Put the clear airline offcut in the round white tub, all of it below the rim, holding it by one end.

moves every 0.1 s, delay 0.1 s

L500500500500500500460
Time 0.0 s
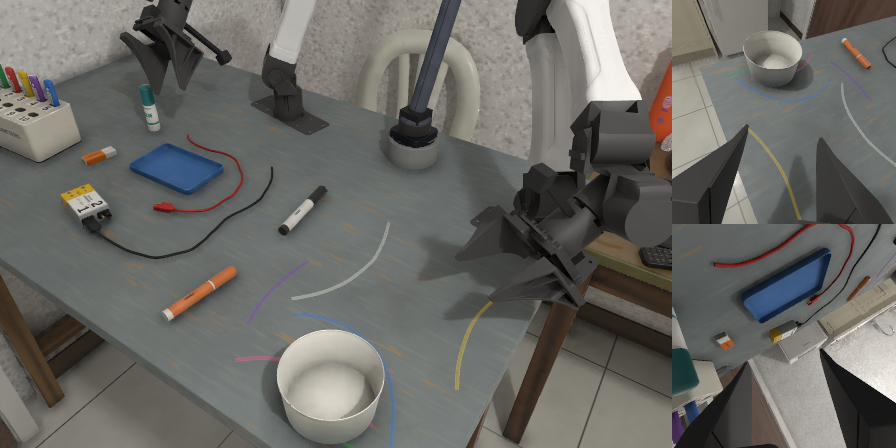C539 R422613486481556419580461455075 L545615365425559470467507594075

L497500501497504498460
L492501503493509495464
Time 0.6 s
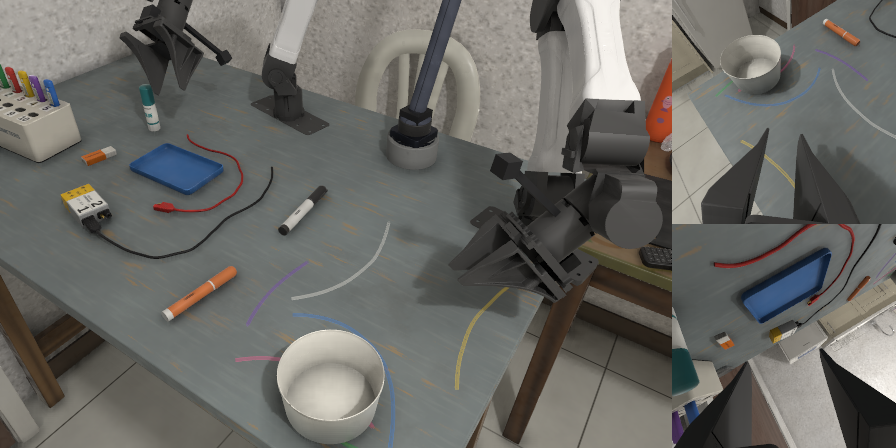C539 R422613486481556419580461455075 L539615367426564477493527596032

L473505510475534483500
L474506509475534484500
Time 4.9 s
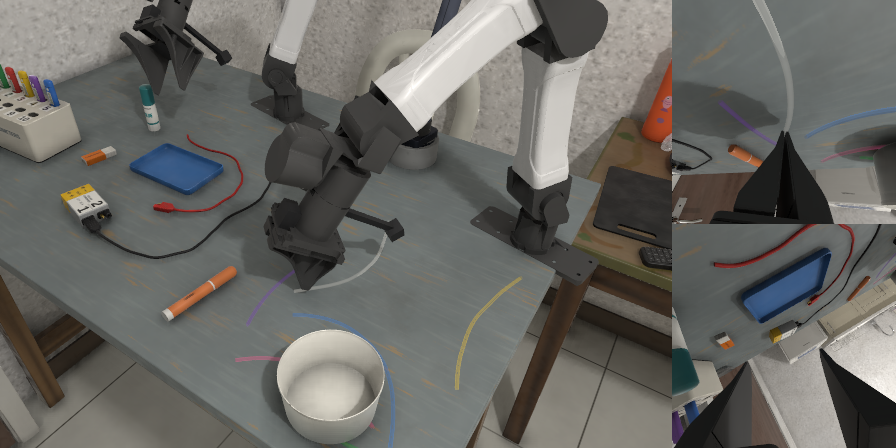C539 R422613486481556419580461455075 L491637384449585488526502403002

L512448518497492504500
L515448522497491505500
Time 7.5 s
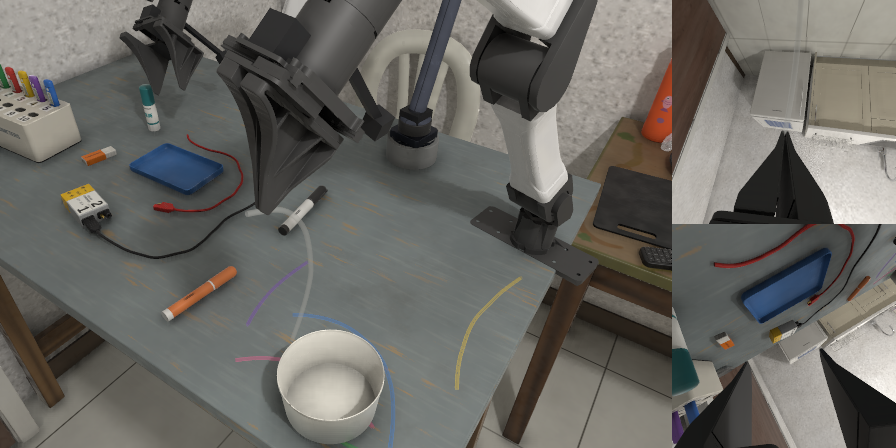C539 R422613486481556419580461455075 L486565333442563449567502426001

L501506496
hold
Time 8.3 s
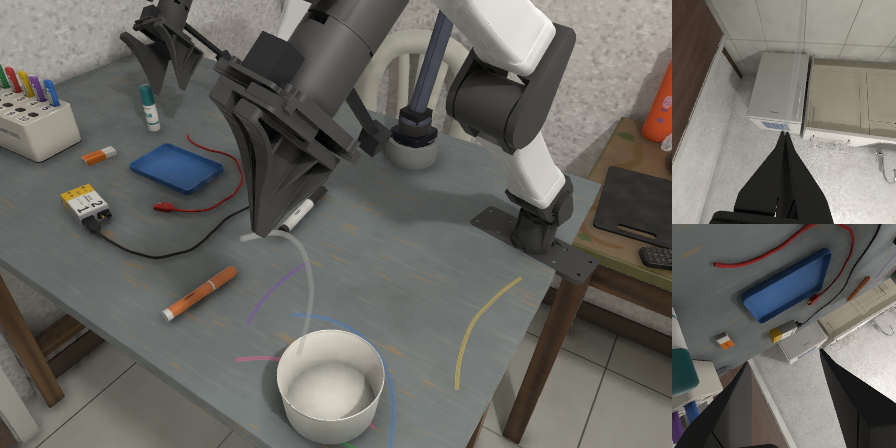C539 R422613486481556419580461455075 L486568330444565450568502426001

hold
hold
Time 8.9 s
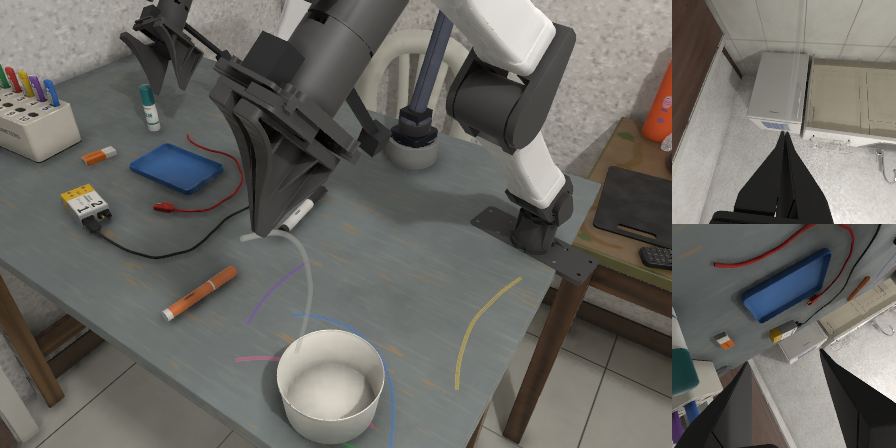C539 R422613486481556419580461455075 L486568330443565450568502426001

hold
hold
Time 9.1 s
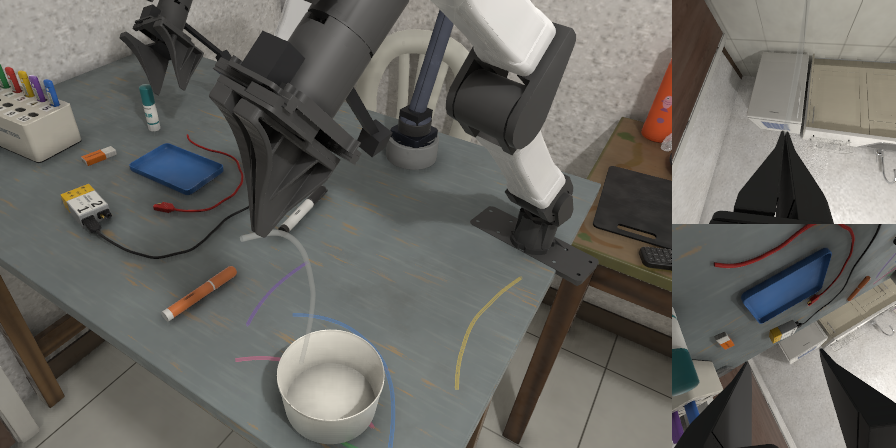C539 R422613486481556419580461455075 L486568330443565450568502426001

hold
hold
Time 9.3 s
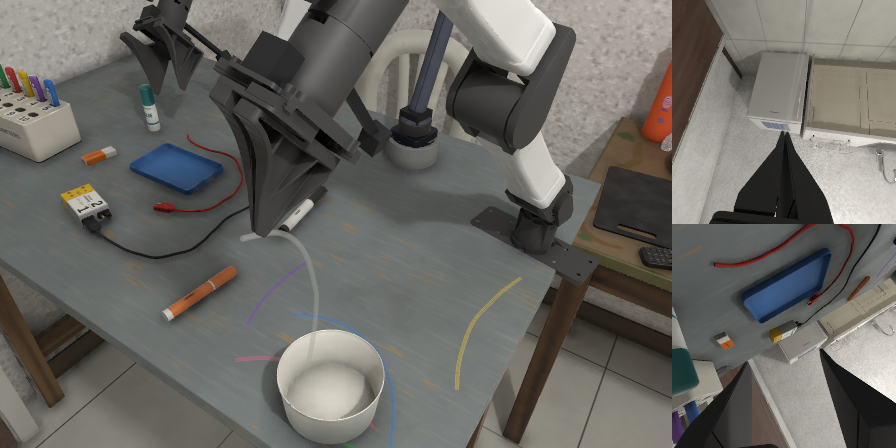C539 R422613486481556419580461455075 L486568330443565450568502426001

hold
hold
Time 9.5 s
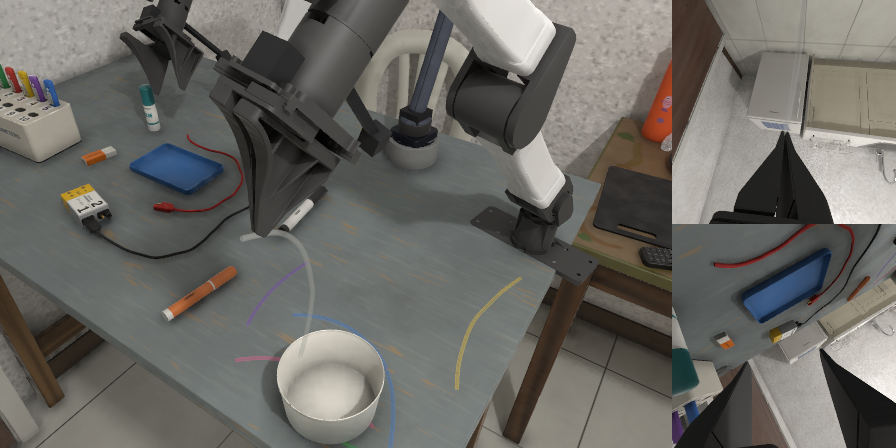C539 R422613486481556419580461455075 L486568330443565450568502426001

hold
hold
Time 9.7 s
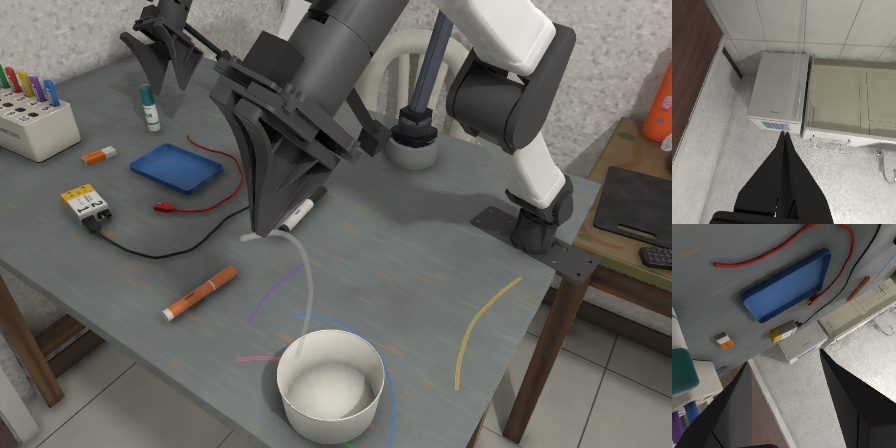C539 R422613486481556419580461455075 L486568330443565450568502426001

hold
hold
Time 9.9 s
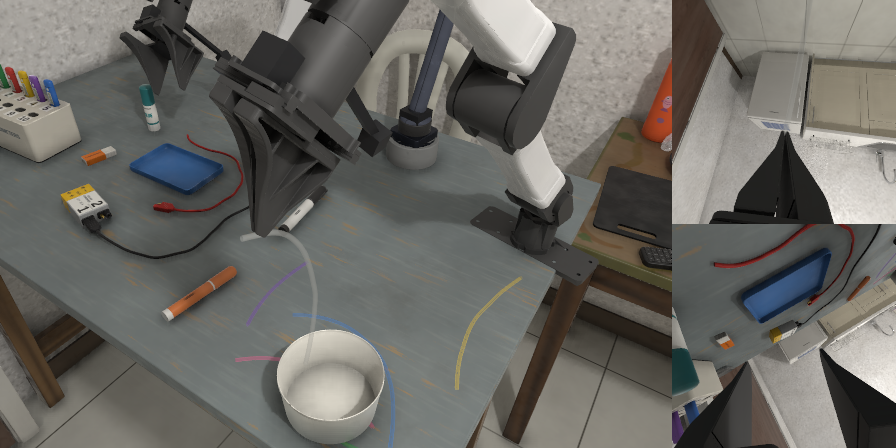C539 R422613486481556419580461455075 L486568330443565450568502426001

hold
hold
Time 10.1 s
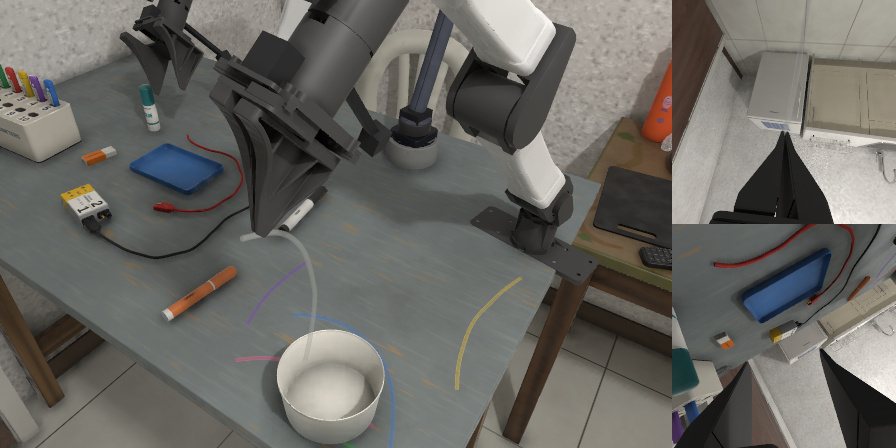C539 R422613486481556419580461455075 L486568330443565450568502426001

hold
L497505497
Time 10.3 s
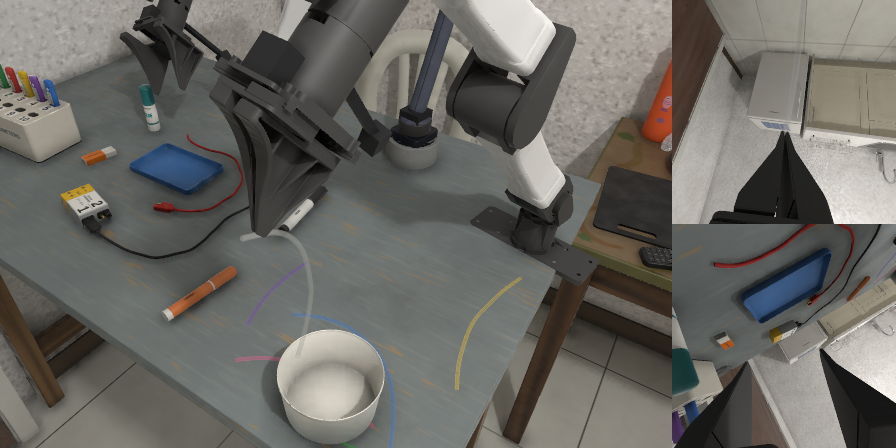C539 R422613486481556419580461455075 L486568330443565450568502426001

L496517496
L496534495
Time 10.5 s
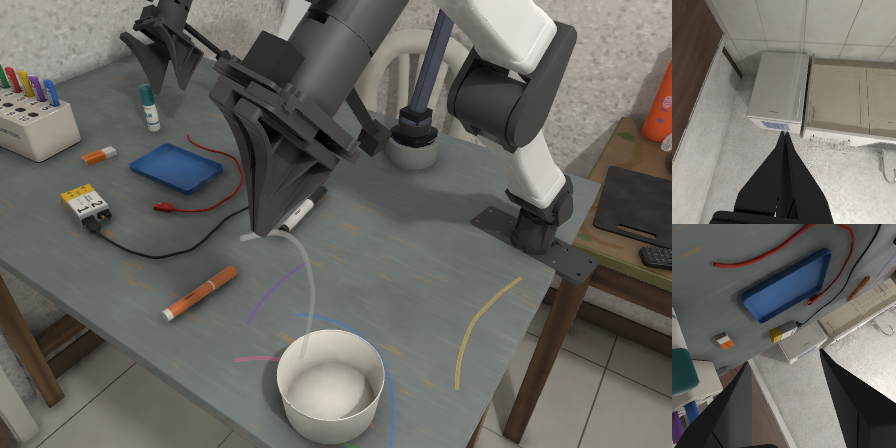C539 R422613486481556419580461455075 L486568330443565450568502426001

L499541496
L503545495
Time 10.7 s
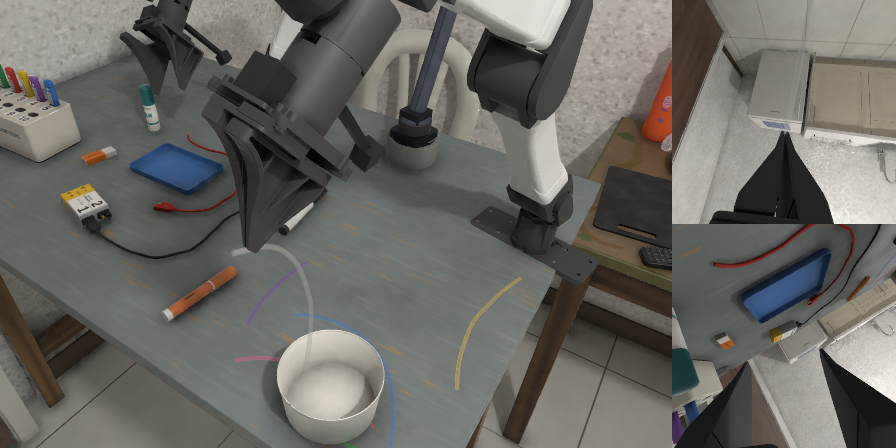C539 R422613486481556419580461455075 L485574328443565450568502426001

L508545494501500500500
L514543494503500501500
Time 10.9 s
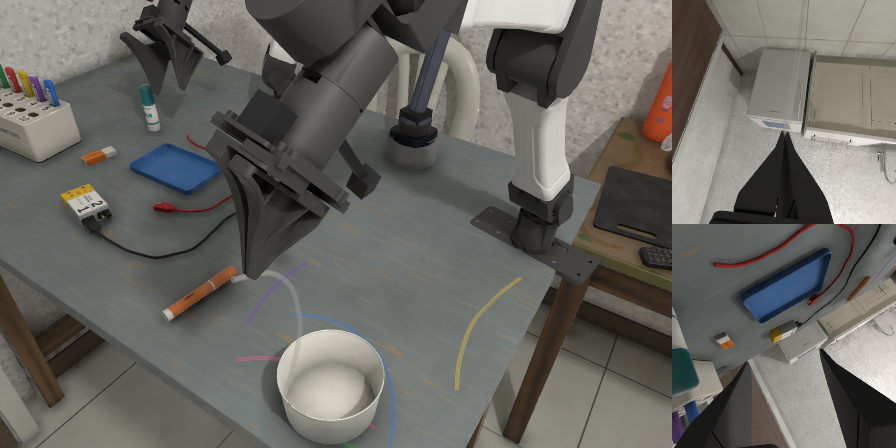C539 R422613486481556419580461455075 L485581327443565450568502426001

L517544495505500501500
L519544499507500500500
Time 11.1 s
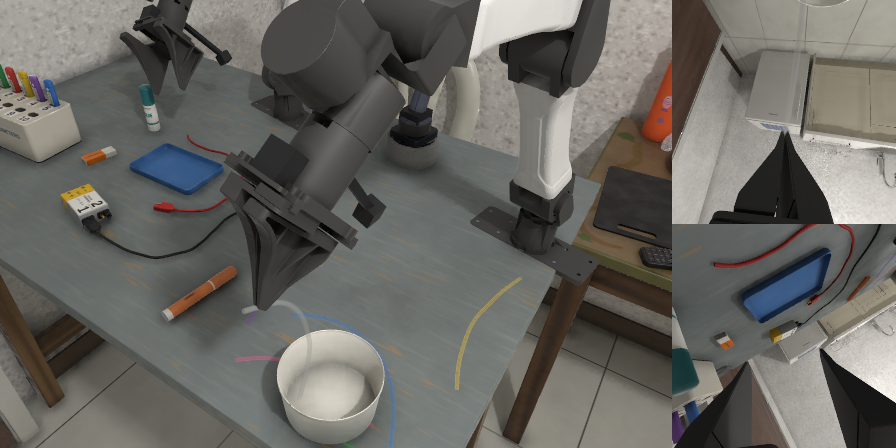C539 R422613486481556419580461455075 L487589326443565450568503426001

L517543504508501500500
L511541511509501500500
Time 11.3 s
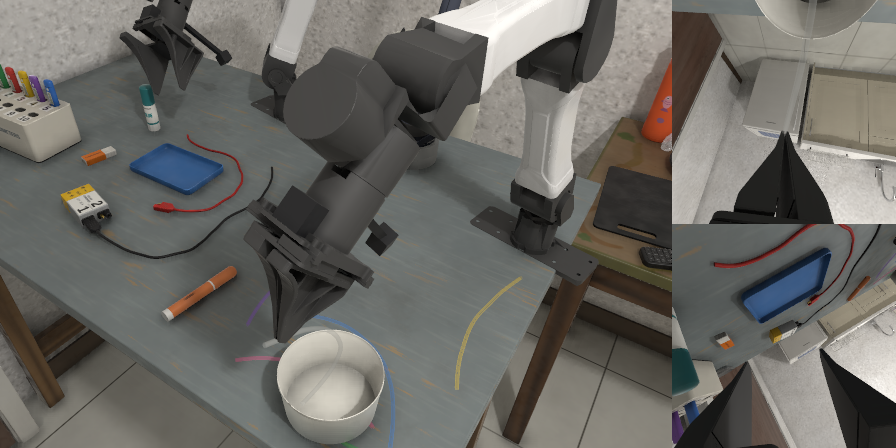C539 R422613486481556419580461455075 L491599325443567453568507427002

L506540516510501500500
L500534520510501501500
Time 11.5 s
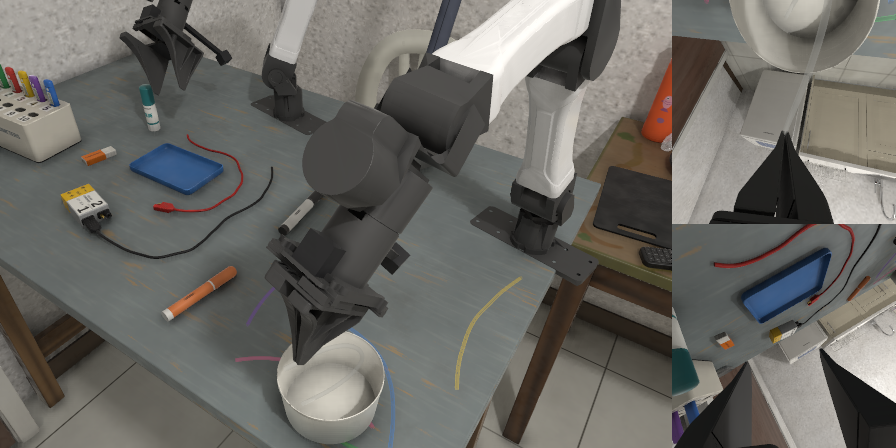C539 R422613486481556419580461455075 L494607327443570458567511427002

L495530525511502502500
L494528526511502502500
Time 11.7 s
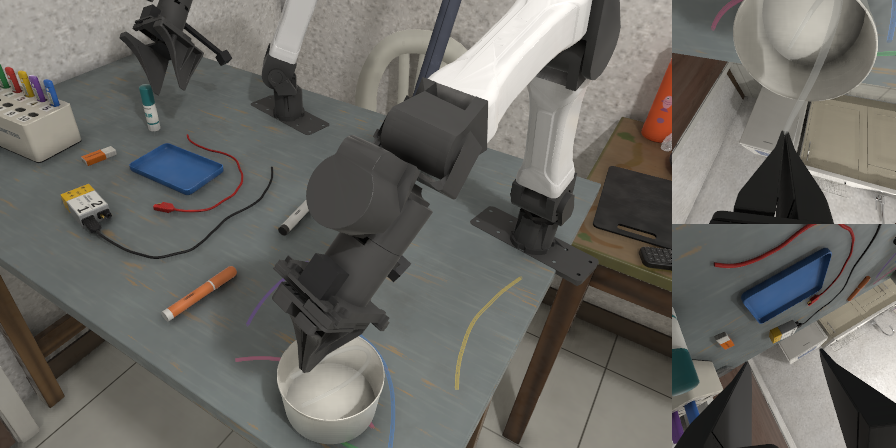C539 R422613486481556419580461455075 L494614331442573463567516427002

L493526525511501501500
L496527521510501501500
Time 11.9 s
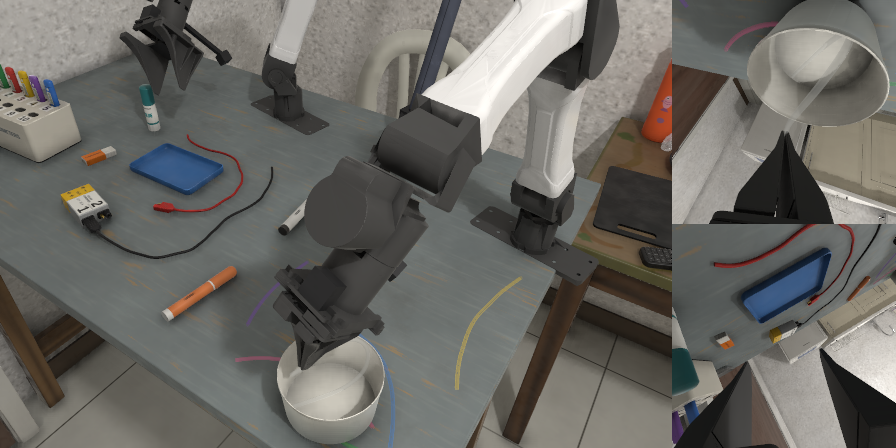C539 R422613486481556419580461455075 L493619336441574469566522428002

L498528517507501501500
L500526512505501500500
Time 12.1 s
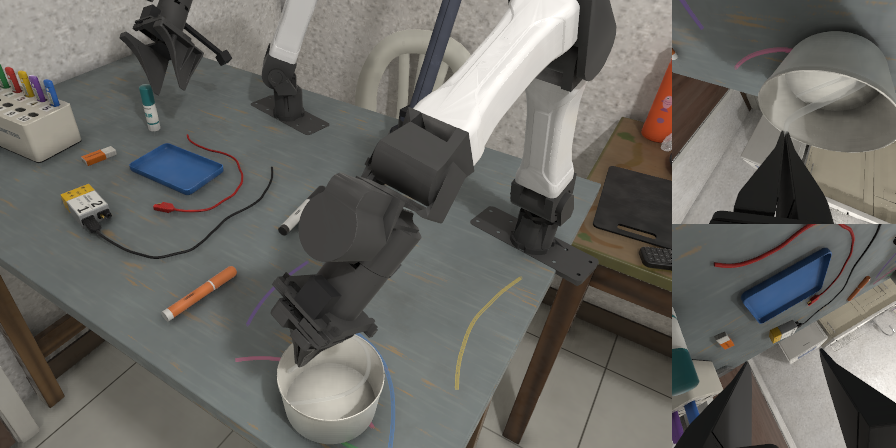C539 R422613486481556419580461455075 L492624340440576474565527429002

L501522506503501500500
L500514503
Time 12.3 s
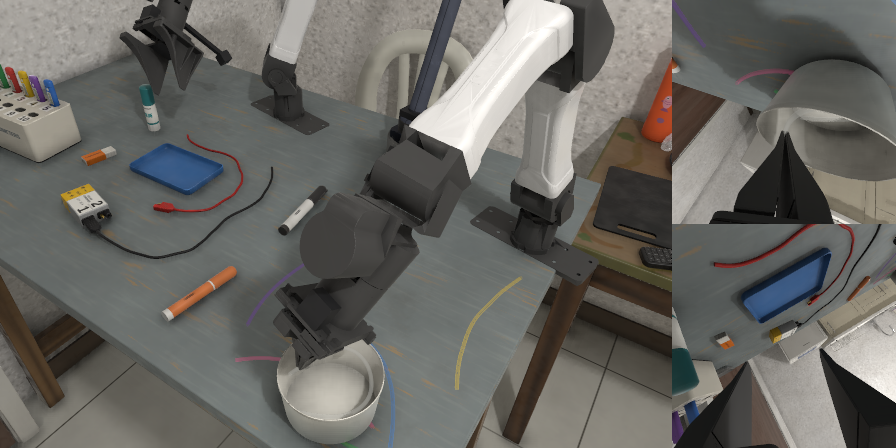C539 R422613486481556419580461455075 L492630342440577477565530430002

hold
hold
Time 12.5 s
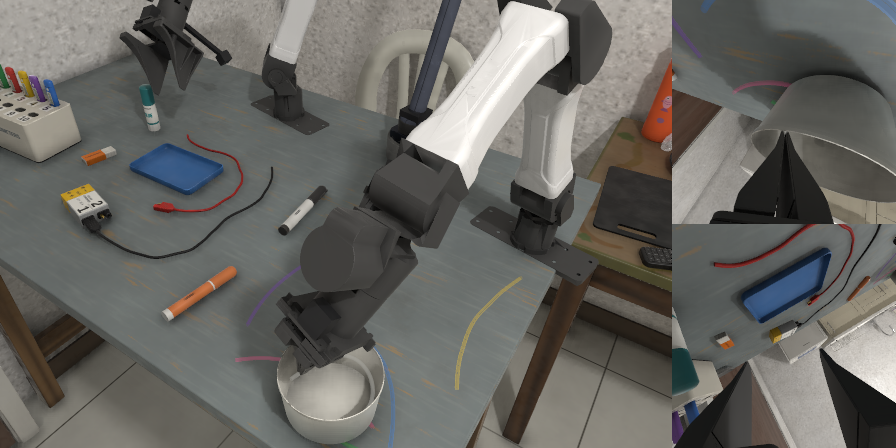C539 R422613486481556419580461455075 L492633343440577479564531430002

hold
L498502498501500500516
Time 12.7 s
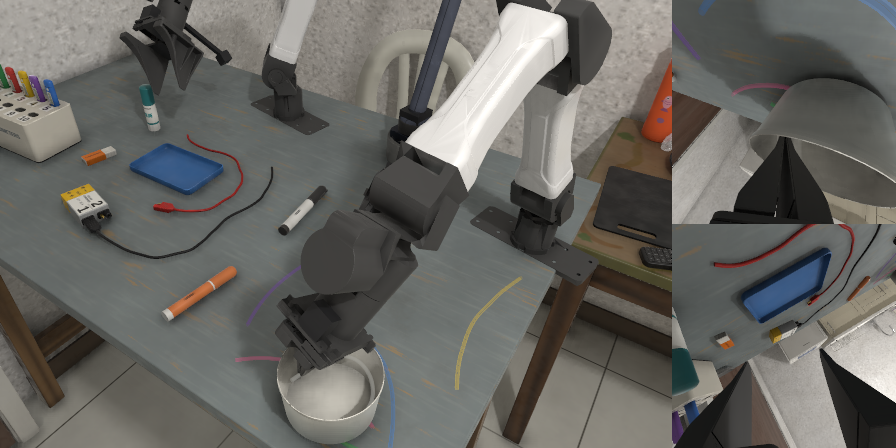C539 R422613486481556419580461455075 L492633343440577479564531430002

L497503496
L495504494
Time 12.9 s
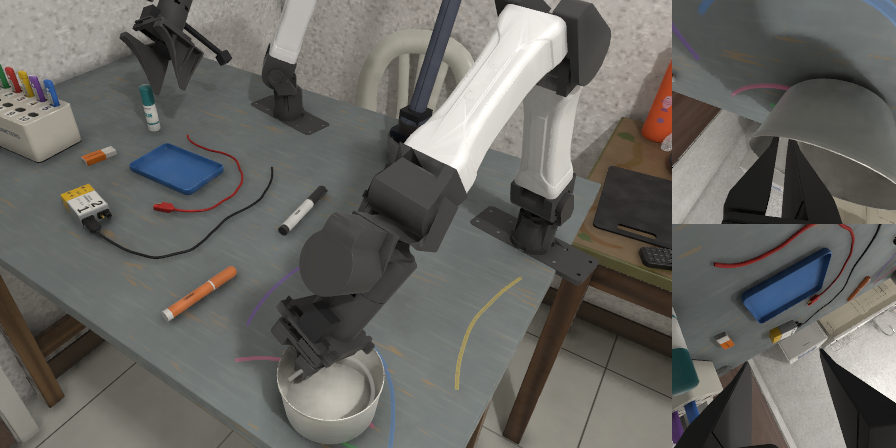C539 R422613486481556419580461455075 L492634342440577479565531430018

L495505492
hold
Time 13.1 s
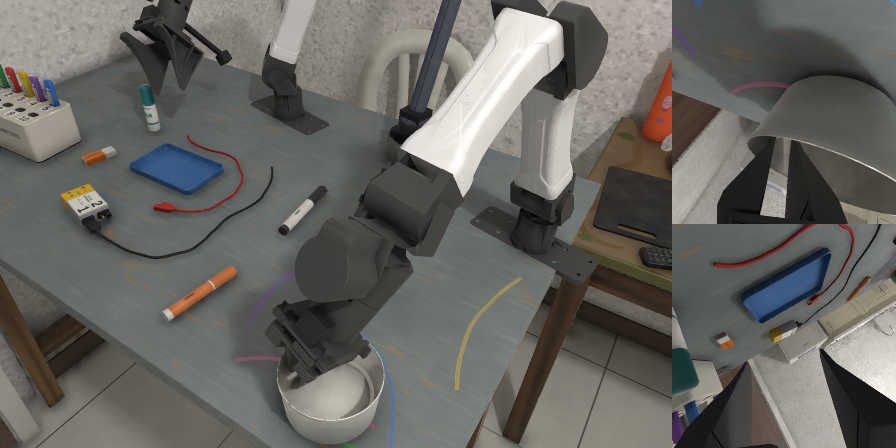C539 R422613486481556419580461455075 L491634341440577479564531430018

hold
hold
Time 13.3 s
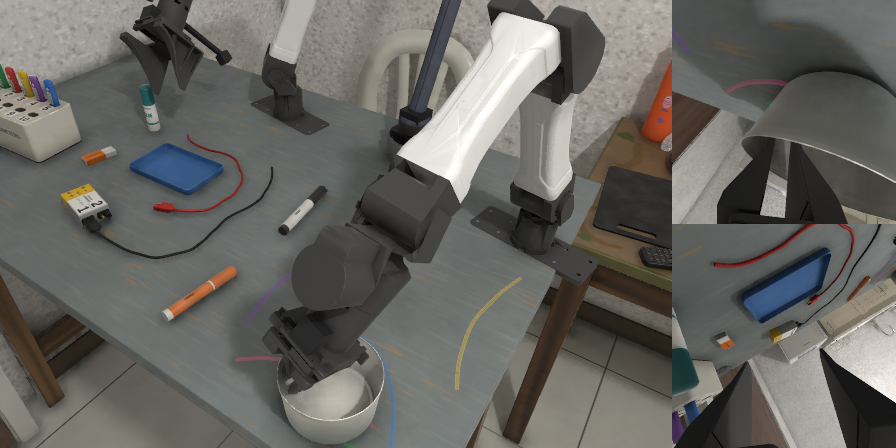C539 R422613486481556419580461455075 L491635340440577479565531430018

L500491500
L501481500
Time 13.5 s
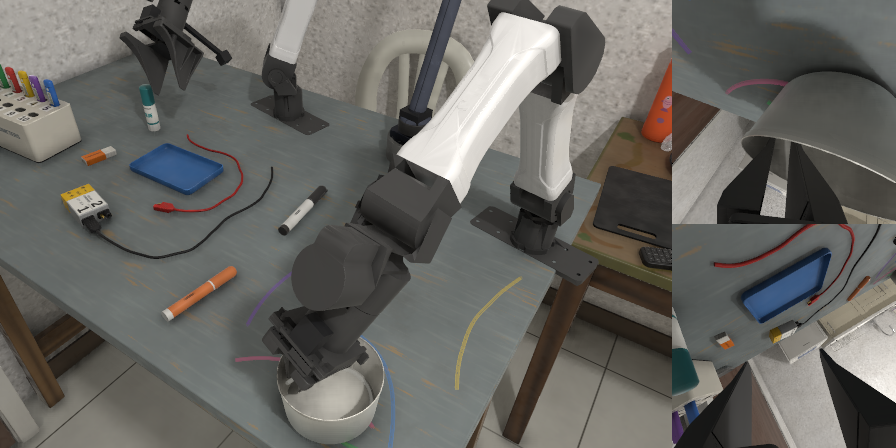C539 R422613486481556419580461455075 L491635340440577479565531430018

L502471502
L503465503
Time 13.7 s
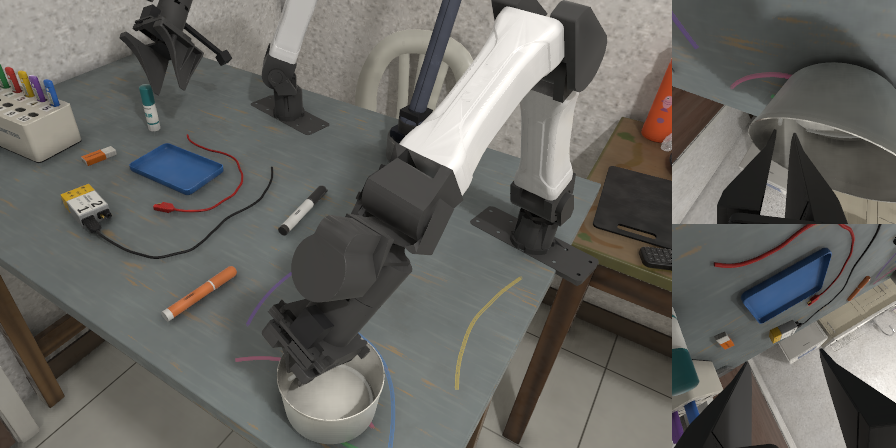C539 R422613486481556419580461455075 L491632340440577479565531430018

L504459504
L505458506
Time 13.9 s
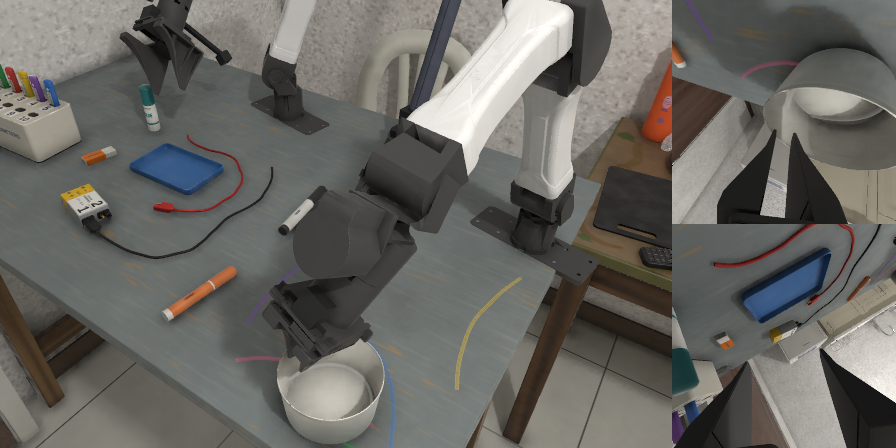C539 R422613486481556419580461455075 L491625341440577479565531430018

L506463507
L506472506
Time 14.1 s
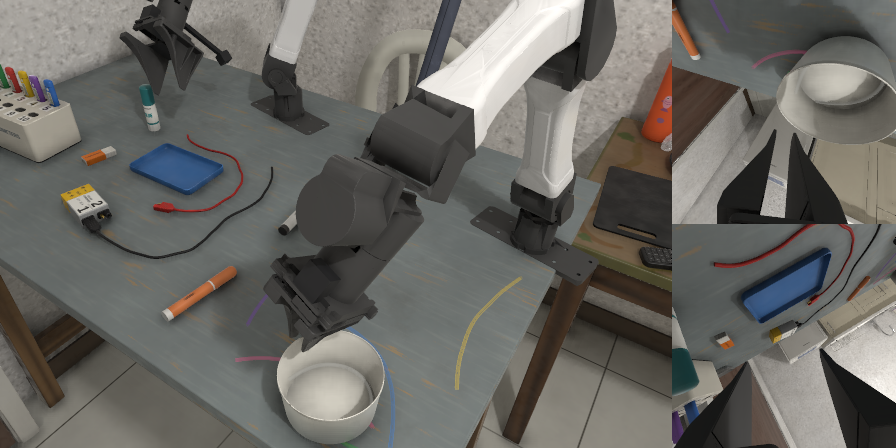C539 R422613486481556419580461455075 L492616342440577479565531430018

L504483504
hold
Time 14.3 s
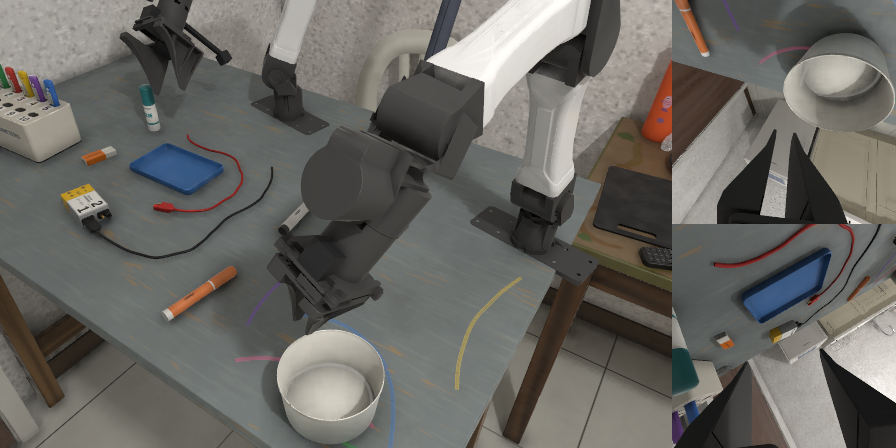C539 R422613486481556419580461455075 L494611343440577479565531430018

hold
hold
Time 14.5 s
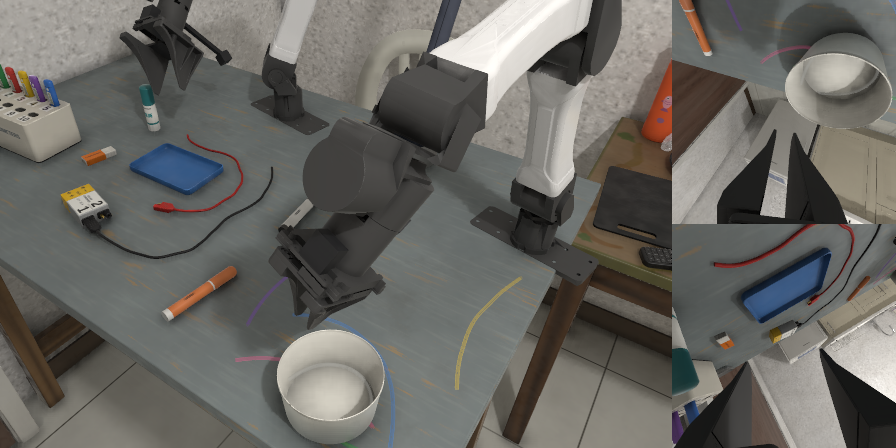C539 R422613486481556419580461455075 L494610343440577479565531430018

hold
hold
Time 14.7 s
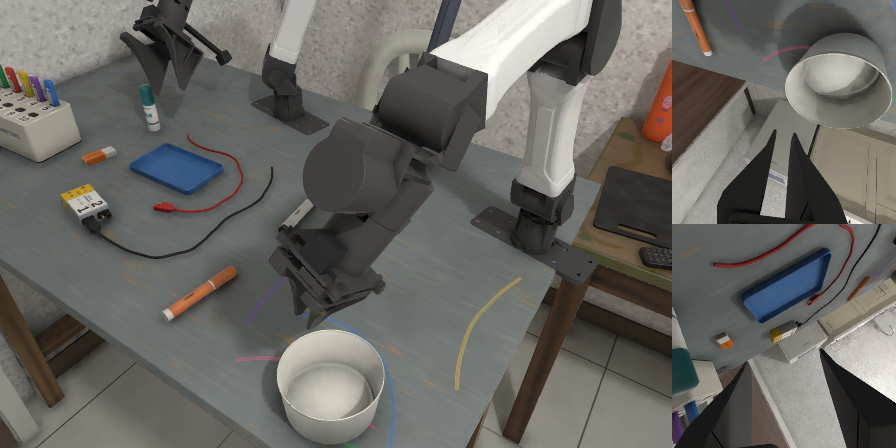C539 R422613486481556419580461455075 L494610343440577479565531430018

hold
hold
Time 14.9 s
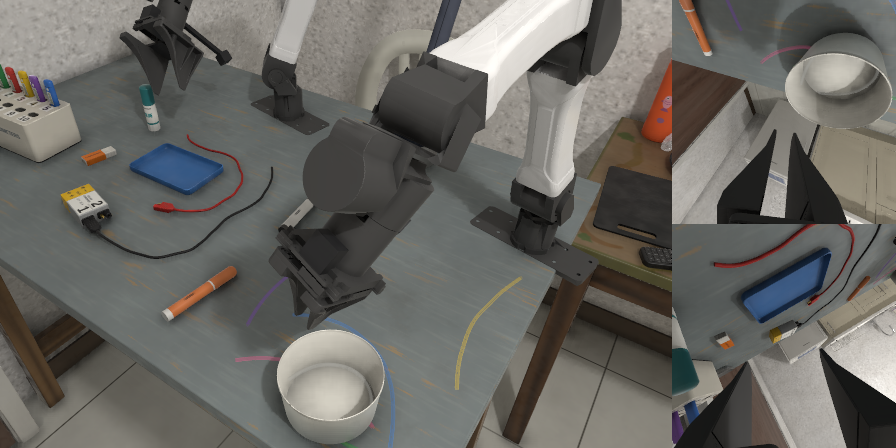C539 R422613486481556419580461455075 L494610343440577479565531430018

hold
hold
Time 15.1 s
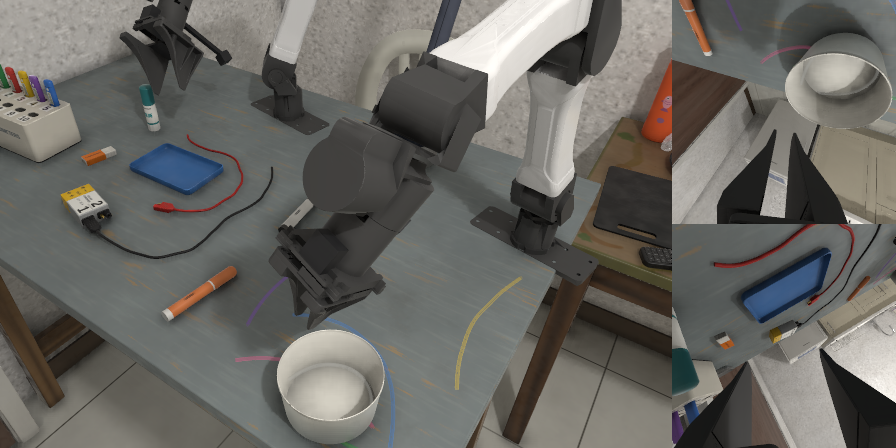C539 R422613486481556419580461455075 L494610343440577479565531430018

done
